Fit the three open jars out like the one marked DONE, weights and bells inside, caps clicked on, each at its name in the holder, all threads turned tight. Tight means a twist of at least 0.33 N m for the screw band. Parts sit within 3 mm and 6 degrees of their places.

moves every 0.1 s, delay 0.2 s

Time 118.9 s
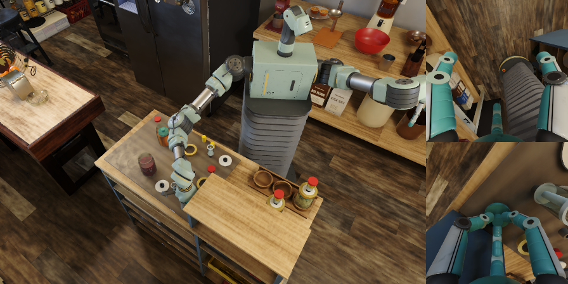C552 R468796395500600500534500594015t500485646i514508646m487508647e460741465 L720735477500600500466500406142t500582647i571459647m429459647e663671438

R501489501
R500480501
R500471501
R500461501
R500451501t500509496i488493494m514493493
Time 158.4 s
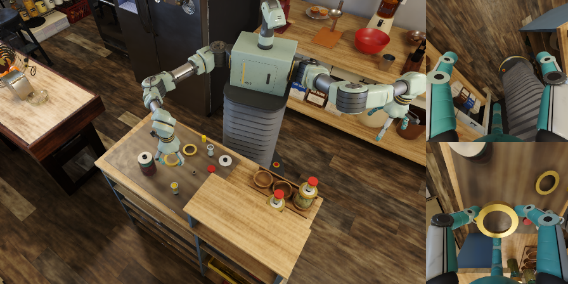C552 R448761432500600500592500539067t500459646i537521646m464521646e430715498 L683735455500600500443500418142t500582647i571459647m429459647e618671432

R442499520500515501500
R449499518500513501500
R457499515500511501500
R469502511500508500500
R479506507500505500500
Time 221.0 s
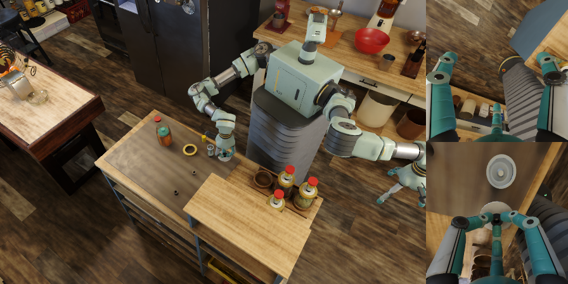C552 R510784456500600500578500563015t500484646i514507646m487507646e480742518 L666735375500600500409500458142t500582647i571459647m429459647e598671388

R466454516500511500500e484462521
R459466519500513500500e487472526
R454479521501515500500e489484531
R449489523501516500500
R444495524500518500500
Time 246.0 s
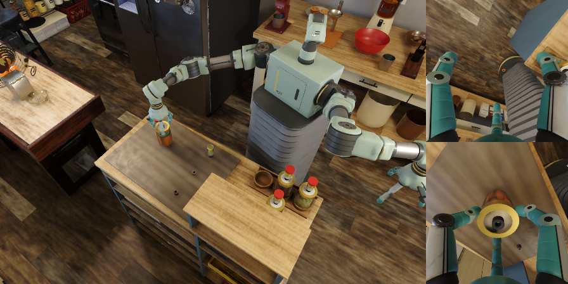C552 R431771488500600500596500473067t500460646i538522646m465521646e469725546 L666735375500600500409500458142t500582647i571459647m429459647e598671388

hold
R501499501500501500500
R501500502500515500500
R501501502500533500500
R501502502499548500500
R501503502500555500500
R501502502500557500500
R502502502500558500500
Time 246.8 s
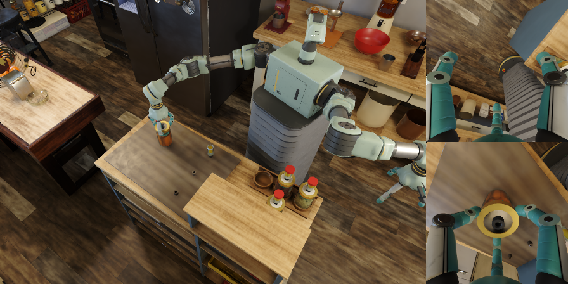C552 R431771488500600500585500447067t500460646i538522646m465521646e469723547 L666735375500600500409500458142t500582647i571459647m429459647e598671388

R502502502500558500500
R502503502500558500500
R502503501500558500500
R502503501500558500500
R502502501500559500500
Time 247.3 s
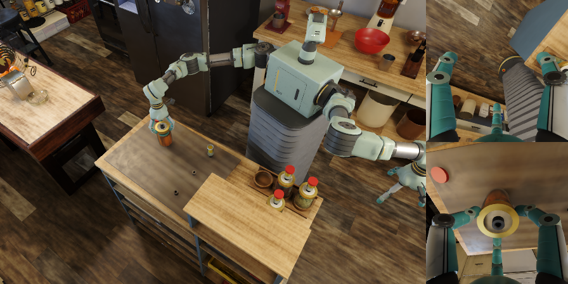C552 R432772488500600500519500402067t500460646i538522646m465521646e468719548 L666735375500600500409500458142t500582647i571459647m429459647e598671388

R502502501500559500500
R502502501500558500500
R502503500499558500500
R502503500499558500500
R502502500500558500500
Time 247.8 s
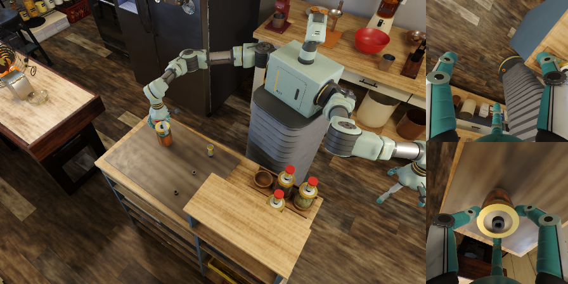C552 R432772489500600500440500420067t500460646i538522646m465521646e468715549 L666735375500600500409500458142t500582647i571459647m429459647e598671388

R502502500500558500500
R502503499500558500500
R502503499500558500500
R501502499500558500500
R501502499500558500500
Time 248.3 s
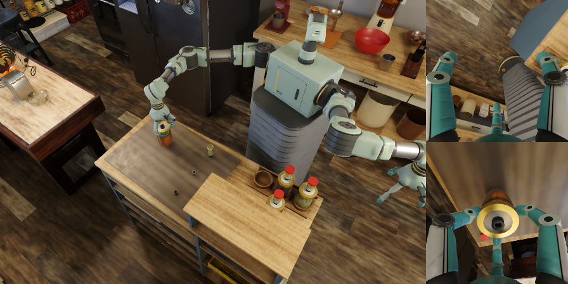C552 R432772488500600500401500490067t500460646i538522646m465521646e468711550 L666735375500600500409500458142t500582647i571459647m429459647e598671388

R500503499500558500500
R500502500500557500500m535478484
R500502500500544500500
hold
hold
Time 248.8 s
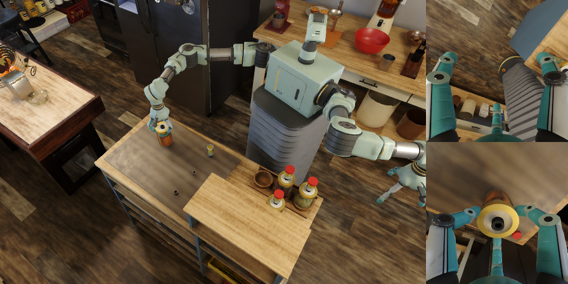C552 R433772488500600500425500566067t500460646i538522646m465521646e468707549 L666735375500600500409500458142t500582647i571459647m429459647e598671388

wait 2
R500501501t500525492i469479487m530481487
R500500501t500511498i486491497m513491497
R500499501t500499500i500500501m500500501
Rt500498500i501501500m499501500
R500498502t500498500i502501500m498501500
R499498502500497500500t500497500i503502500m497502500
R500497502500478500500t500490500i509505500m492505500
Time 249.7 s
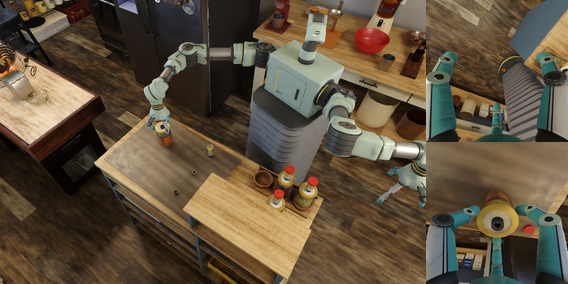C552 R432772488500600500442500581071t500457646i539523647m463521647e468706549 L666735375500600500409500458142t500582647i571459647m429459647e598671388

R500497501499456500500t500488500i507503500
R501498501499438500500t500492500i504502500
R501499501500432500500t500498500
R501499501500430500500
R501499501500430500500
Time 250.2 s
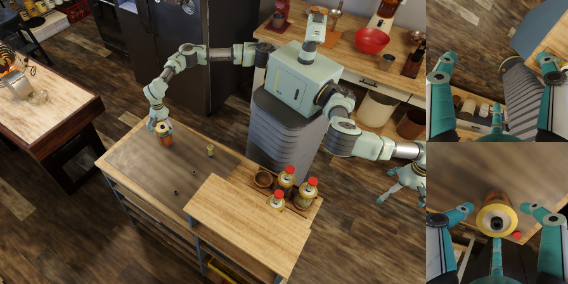C552 R432772488500600500415500553090t500446646i546527647m455526646e468708549 L666735375500600500409500458142t500582647i571459647m429459647e598671388

R501499501500429500500t500501500
R501499501500429500500
R501499501500429500500
R501498501500430500500
R501499501500430501500
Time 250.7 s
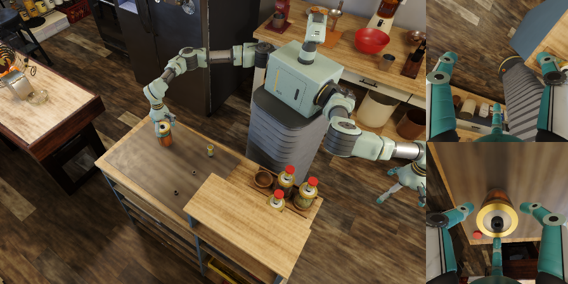C552 R432772488500600500410500456090t500446646i546527647m454526646e468713549 L666735375500600500409500458142t500582647i571459647m429459647e598671388

R501499501500430501500
R501499501500430500500
R501499501500430500500
R501498500500429500500
R501499500500429500500
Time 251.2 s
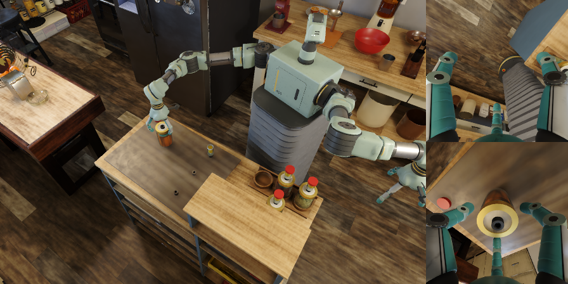C552 R432772488500600500490500401090t500447646i546527647m454526646e468718549 L666735375500600500409500458142t500582647i571459647m429459647e598671388

R501498500500429500500
R500499501500430500500
R500499501500430500500
R501499502500430500500
R501499501500430501500
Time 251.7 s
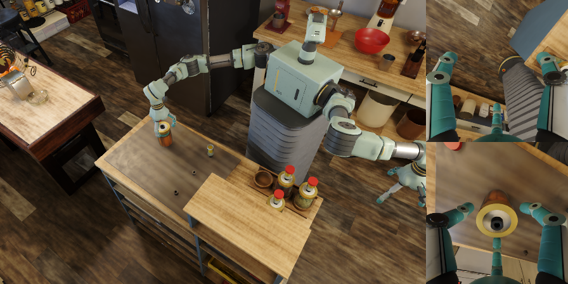C552 R432772488500600500580500439090t500447646i546527647m454526646e469723547 L666735375500600500409500458142t500582647i571459647m429459647e598671388

R501499501500430501500
R501499501500429501500
R501499501500433500500
R501498501500452500500
R501498501500474500500
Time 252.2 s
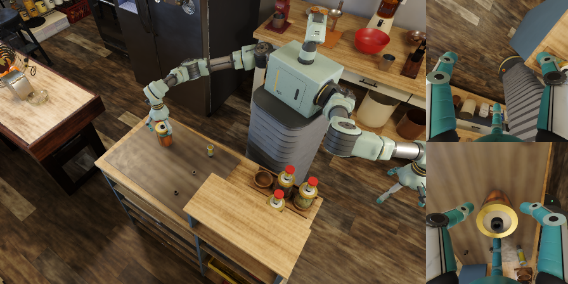C552 R432772488500600500594500535090t500447646i546527647m454526646e470727546 L666735375500600500409500458142t500582647i571459647m429459647e598671388

hold
hold
R501499501
hold
Rt500505500i496497500m505497500
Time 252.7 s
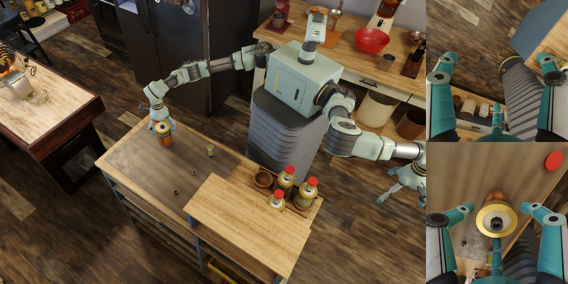C552 R432772488500600500570500571090t500447646i546527647m454526646e470729545 L666735375500600500409500458142t500582647i571459647m429459647e598671388

hold
Rt500505500i496497500
Rt500505500i496498500m504497500
Rt500505500i496498500m504497500
Rt500505500i496498500m504498500
Rt500505500i496498500m504498500
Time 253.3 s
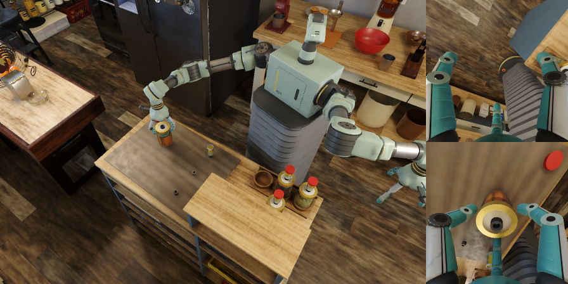C552 R432772488500600500571500571077t500454646i541524647m460523646e470729545 L666735375500600500409500458142t500582647i571459647m429459647e598671388

Rt500501500i496498500m500501500
R501501501t500499500i496498500
R501504501t500506499i493496499m507496499
R501507501t500518496i480488494m523486494
R501508501t500529491i467481486m535480486
R501509501t500531490i463479483m538478483
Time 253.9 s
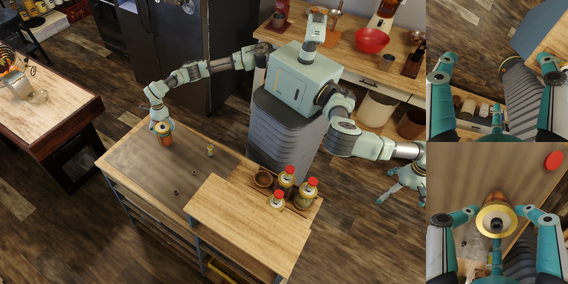C552 R432772488500600500571500571071t500456646i537521647m461523646e470730545 L666735375500600500409500458142t500582647i571459647m429459647e598671388

R501510501t500530490
R501511501m537479484
R501512502
Ri464479484
R501513502
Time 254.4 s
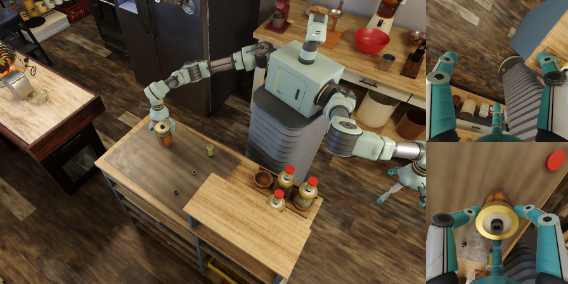C552 R432773488499600500571501571067t500459646i536521646m463522646e470730545 L666735375500600500409500458142t500582647i571459647m429459647e598671388

R501513502500510499500
R502513502500527499500
R502513502500544499500
R502513502500553499500
R502513502500557499500
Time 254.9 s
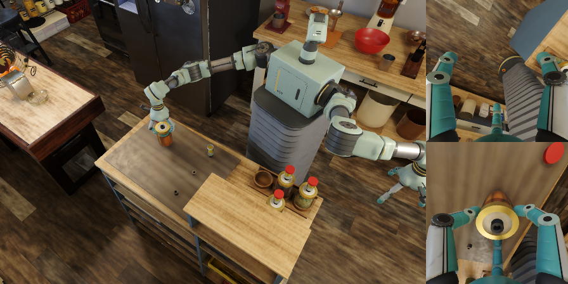C552 R432773488499600499581501558067t500460646i537520646m464522645e470730545 L666735375500600500409500458142t500582647i571459647m429459647e598671388

R502512502500558498500
R502512501500558498500
R502512501500558498500
R502513501500558499500
R502513501500558499500
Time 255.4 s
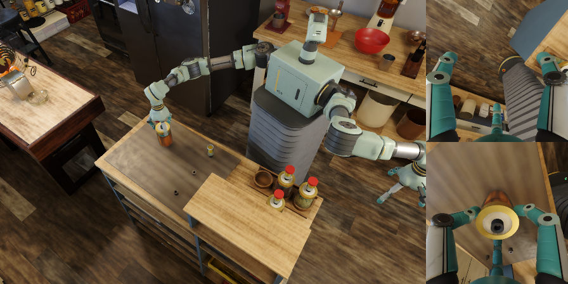C552 R432773488499600500598501482067t500459646i537520646m464523645e470726546 L666735375500600500409500458142t500582647i571459647m429459647e598671388

R502512501500558499500
R502512501500558499500
R502512500500558499500
R502513500499558499500
R502512500499552499500
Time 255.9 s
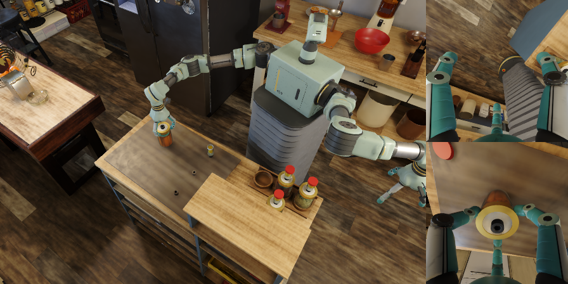C552 R432773488499600500553501415067t500459646i537519646m464522645e469723547 L666735375500600500409500458142t500582647i571459647m429459647e598671388

R502512500499543499500
R501512500500533499500
R501513500500527499500
R501512500500524499500
R501512501500522500500
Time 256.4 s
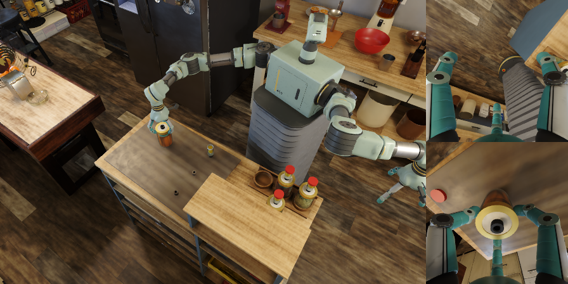C552 R432774487500600500491500400067t500459646i537519646m464522645e468720548 L666735375500600500409500458142t500582647i571459647m429459647e598671388

R501512501500520500500
R501512501500518500500
R501513501500517499500
R501513501500517499500
R501512501500516499500
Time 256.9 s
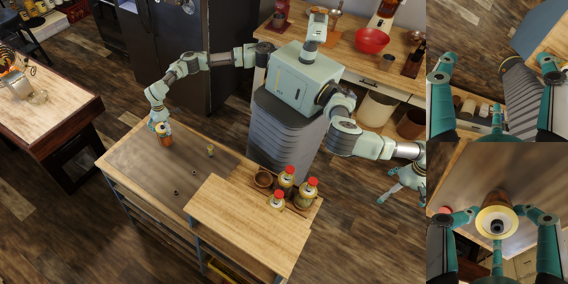C552 R432774487499600500463500407067t500459646i537519646m464522645e468718548 L666735375500600500409500458142t500582647i571459647m429459647e598671388

R501512500500516500500
R501512501500513500500
R501512501500510500500
R500513502501507500500
R500513502501506500500
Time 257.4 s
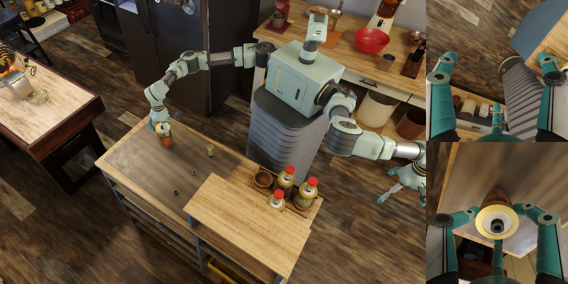C552 R432774487500600499445499416067t500459646i539517645m466523645e468717548 L666735375500600500409500458142t500582647i571459647m429459647e598671388

R500513502501506500500
R500513502500506500500
R499500501500499500500
hold
hold
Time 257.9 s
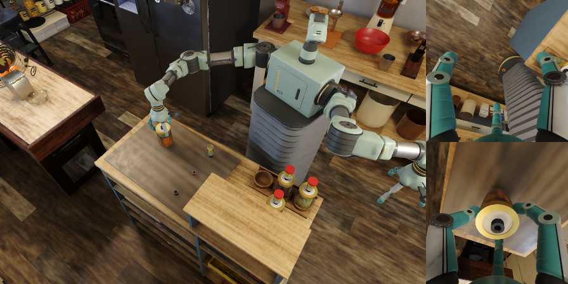C552 R432774487499600499440499420067t500459646i540516645m468524645e468717548 L666735375500600500409500458142t500582647i571459647m429459647e598671388

hold
hold
hold
R500500502t500516497i479490495m518488495
R500499502501500500500t500499500i500499500m501500500
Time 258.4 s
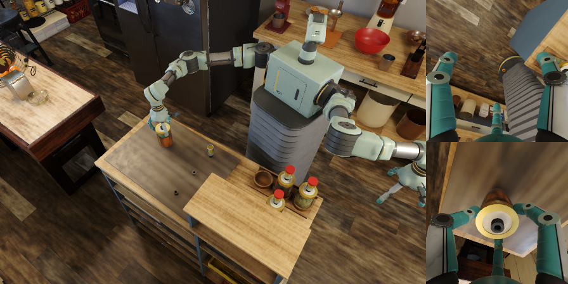C552 R432774487500600499442499418067t500459646i539517646m466523645e468717548 L666735375500600500409500458142t500582647i571459647m429459647e598671388

R500498502t500498500i501500500m499500500
Rt500498500i502501500m498501500
Rt500497500i502502500m497501500
R501497502t500493500i505505500m492503500
R501492501t500493500i504507500
R501487501i502506501m493501501
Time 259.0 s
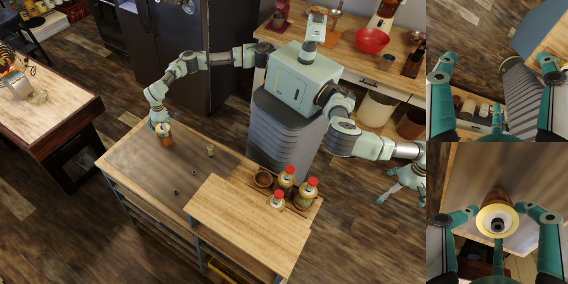C552 R432773487500600500442500418073t500455646i543519646m464525646e468717548 L666735375500600500409500458142t500582647i571459647m429459647e598671388

R501481500
R501478501i499501500
R501482501
Ri499500500
hold
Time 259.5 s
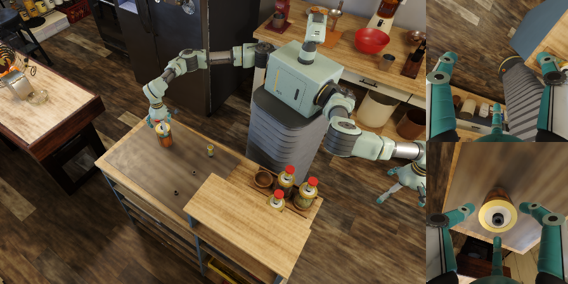C552 R432769487500600500442500418088t500448646i546526647m455526647e468714548 L666735375500600500409500458142t500582647i571459647m429459647e598671388

hold
hold
R501493501t500509501i493496500m507495500
R501488501t500512501i489494500m510494500
R500485503500499500500t500512500m510494500
R499486507500496500500t500511500i490494500m510494500
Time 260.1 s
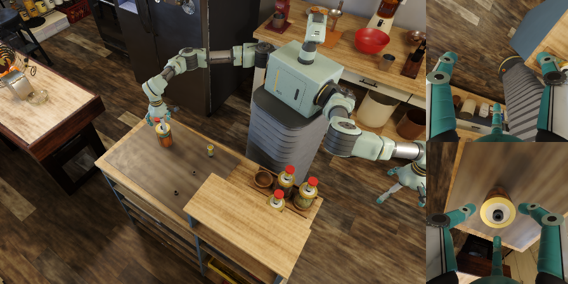C552 R432765487500600500442500418079t500453647i542524647m458524647e468712548 L666735375500600500409500458142t500582647i571459647m429459647e598671388

R496491513500492500500t500508498i491495498m509494498
R494495518500488500500t500503500i498499500m502498500
R492498524500485500500t500505499i494497499m506496499
R491499528500482500500t500514496i484491494m517491494
R490499531500479500500t500503499i495497499m505498499
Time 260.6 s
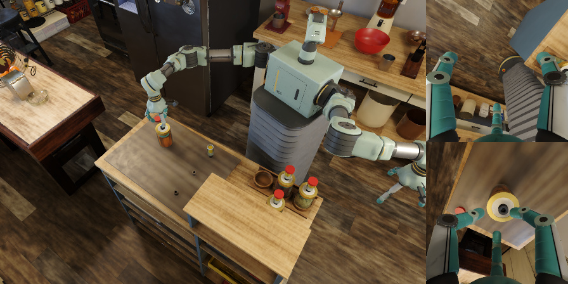C552 R430761491500600500450500413053t500466646i530517646m470517646e468710550 L666735375500600500409500458142t500582647i571459647m429459647e598671388

R489499533500478500500t500495502i504502502m496503502
R489498533500477500500t500491503
R489499533500477500500
R489501533500477500500m497501500
R489503533500477500500i501501500
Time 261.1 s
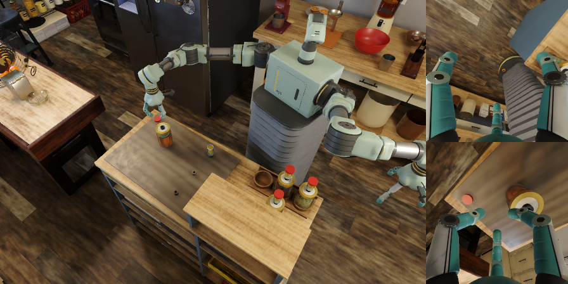C552 R425761503500600500479500402048t500467647i528516646m472516647e468712558 L666735375500600500409500458142t500582647i571459647m429459647e598671388

R489507533500477500500
R489513533500477500500
R489522533500478500500
R489530532500478500500
R490538530500480501500
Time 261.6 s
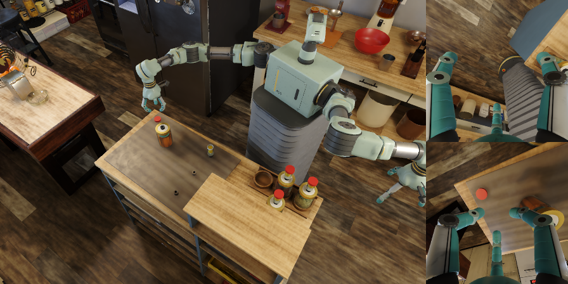C552 R420765517500600500512500401051t500466647i529517647m470517646e470715566 L666735375500600500409500458142t500582647i571459647m429459647e598671388

R492543526500483501500
R495543518500487501500
R497539512500492500500
R499530506
R500522503500498500500
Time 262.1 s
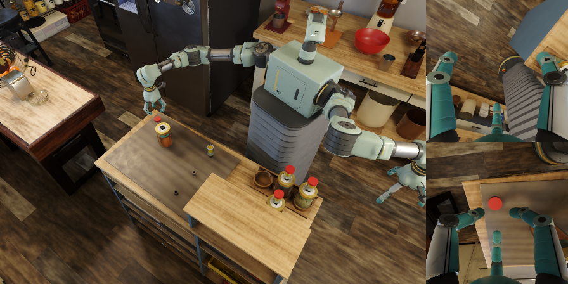C552 R416781528500600500536500407051t500466647i529517647m470517646e472723571 L666735376500600500409500458142t500582647i571459647m429459647e598671388

R501512501
hold
hold
hold
hold
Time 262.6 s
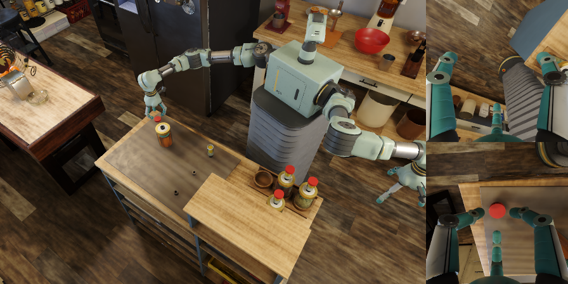C552 R416789529501600500539500408051t500466647i529517647m470517646e473728570 L666735375500600500409500458142t500582647i571459647m429459647e598671388

hold
hold
R502498500
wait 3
R501505500
R501512500
R501520500
R501523500
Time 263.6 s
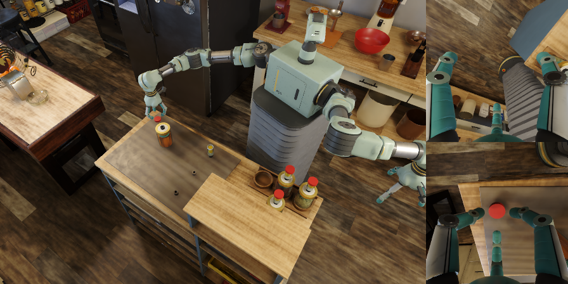C552 R416790529500600500539500408051t500466647i529517647m470517646e473728571 L666735375500600500409500458142t500582647i571459647m429459647e598671388

R501521500
R502517500
R502509500
hold
hold
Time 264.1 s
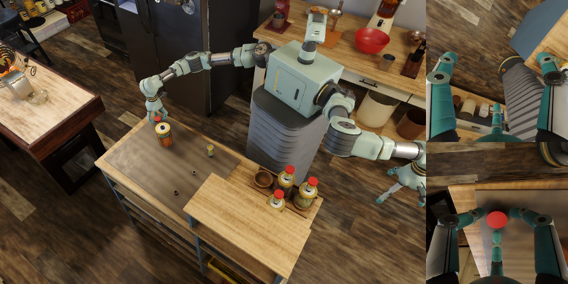C552 R416799528501600500539500408051t500466647i529517647m470517646e473732569 L666735375500600500409500458142t500582647i571459647m429459647e598671388

hold
Rt500505500i496497500m504498500
hold
Rt500505500
Rt500505500i496498500m504498500
Rt500505500i496498500m504498500
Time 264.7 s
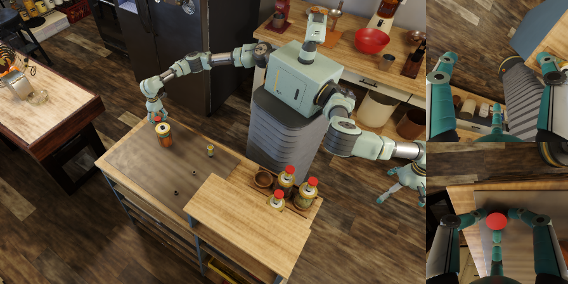C552 R416799528500600500539500408044t500470647i526515647m473515646e473733569 L666735375500600500409500458142t500582647i571459647m429459647e598671388

Rt500505500i496498500
Rt500505500i496498500m504498500
Rt500501500i499500500m501500500
R501500500t500511495i486492494m514492494
Rt500521489i474485484m526485485
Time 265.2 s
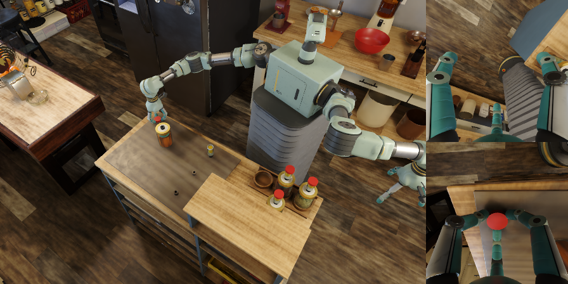C552 R416799529500600500539500408036t500475647i523513647m477513647e473733569 L666735375500600500409500458142t500582647i571459647m429459647e598671388

Rt500528484i466480476m534480476
Rm533481477
R501495501t500526486i468481478
R501490501
R502480500500499501500i469480478
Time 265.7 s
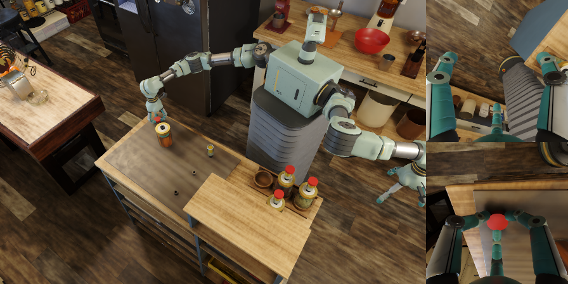C552 R416799528500600500539500408031t500478645i520513645m478512645e474733569 L666735375500600500409500458142t500582647i571459647m429459647e598671388

R505471497500498501500
R510461493500495500500
R518454486500490500500
R526452480500485500500
R533454473500481500500
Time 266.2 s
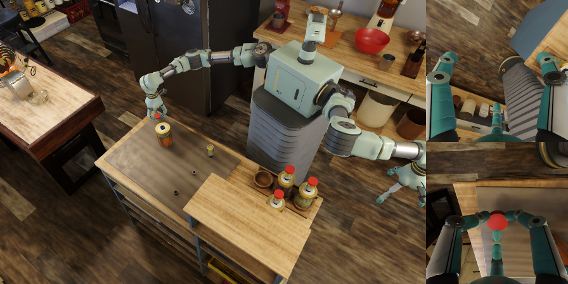C552 R418790527500600500542500409031t500478645i520513645m478512645e473729571 L666735375500600500409500458142t500582647i571459647m429459647e598671388

R537460470500478499500
R540467467500476499500
R541473467500476499500
R541478466500476500500
R541483467500476500500
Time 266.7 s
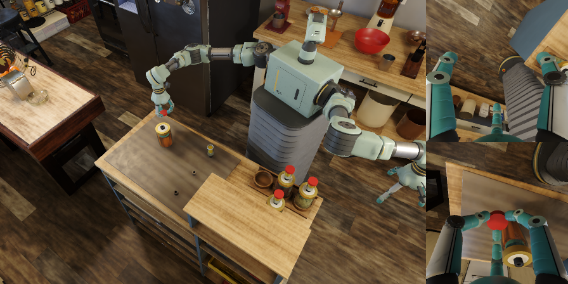C552 R431773515500600500566500425031t500478645i520513645m478512645e472723573 L666735375500600500409500458142t500582647i571459647m429459647e598671388

R541487466500475500500
R541490467500476499500
R541493467500476499500
R541496467500476499500t500525487m534482478
R540498467500476500500
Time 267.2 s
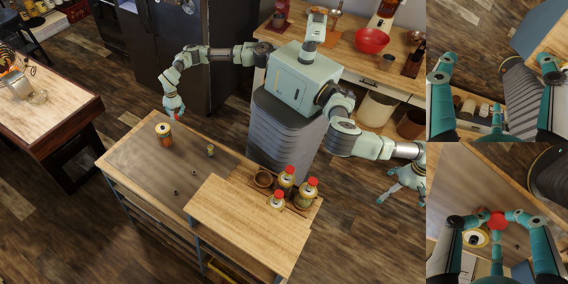C552 R448767501500600500588500453031t500478645i520513645m478512645e471720568 L666735375500600500409500458142t500582647i571459647m429459647e598671388

R540499467500476500500
R540500467500476500500
R541502467500476499500
R541503467500476499500e499510464
R541504467500476499500e501513461
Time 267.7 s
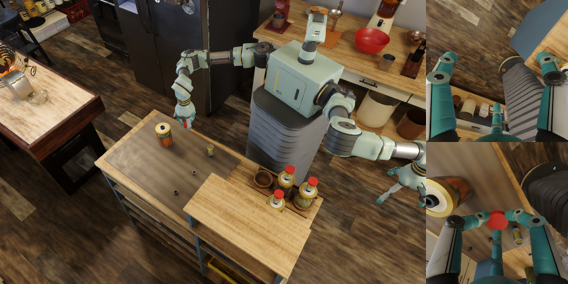C552 R465767487500600500599500486031t500478645i521512645m479513645e469721558 L666735375500600500409500458142t500582647i571459647m429459647e598671388

R541505467499475500500
R540507468499476500500
R538509469499477500500
R535511472500479500500
R530512476500482500500
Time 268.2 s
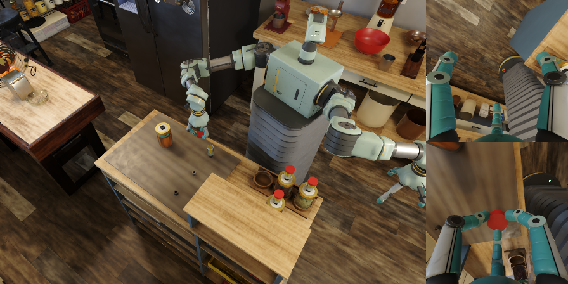C552 R482769473500600500598500521031t500478645i521512645m479513645e469725542 L666735375500600500409500458142t500582647i571459647m429459647e598671388

R523513482500486500500
R516513488499491500500
R510511493499494500500
hold
hold
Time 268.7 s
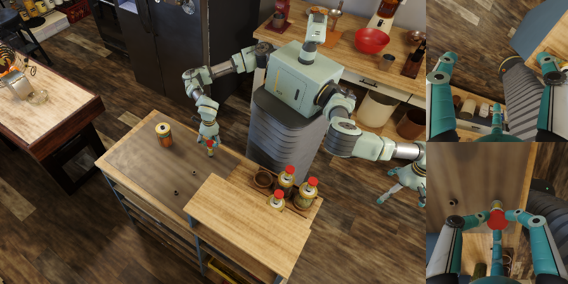C552 R493775464500600500591500542031t500478645i521512645m479513645e472731530 L666735375500600500409500458142t500582647i571459647m429459647e598671388

hold
hold
hold
R500499502
R499499503
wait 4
